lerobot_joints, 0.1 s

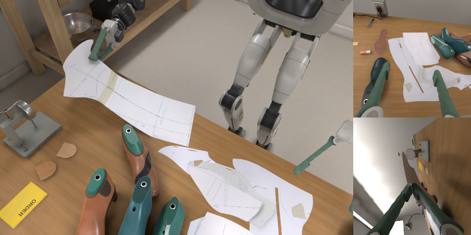R joints 25 80 -45 112 41 -3 -25, 585 -477 151, 96 24 -11, -11 0 -99, 1. L joints 91 59 -48 119 -75 -35 -56, 657 358 222, 67 -10 -73, -14 -99 0, 124. Torso joints 393. Camera 1110 251 886, -51 -35 -79, -57 82 0
{"right_j1.pos": 24.8, "right_j2.pos": 79.6, "right_j3.pos": -44.8, "right_j4.pos": 111.9, "right_j5.pos": 40.9, "right_j6.pos": -2.6, "right_j7.pos": -25.1, "right_grip.pos": 1, "left_j1.pos": 90.8, "left_j2.pos": 59.4, "left_j3.pos": -48.5, "left_j4.pos": 118.5, "left_j5.pos": -74.8, "left_j6.pos": -35.0, "left_j7.pos": -56.4, "left_grip.pos": 100, "t1.pos": 393.0}

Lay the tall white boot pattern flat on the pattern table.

{"right_j1.pos": 26.6, "right_j2.pos": 78.5, "right_j3.pos": -48.3, "right_j4.pos": 106.2, "right_j5.pos": 40.1, "right_j6.pos": -0.8, "right_j7.pos": -23.7, "right_grip.pos": 0, "left_j1.pos": 90.7, "left_j2.pos": 59.4, "left_j3.pos": -48.5, "left_j4.pos": 118.5, "left_j5.pos": -74.7, "left_j6.pos": -35.1, "left_j7.pos": -56.4, "left_grip.pos": 100, "t1.pos": 393.8}
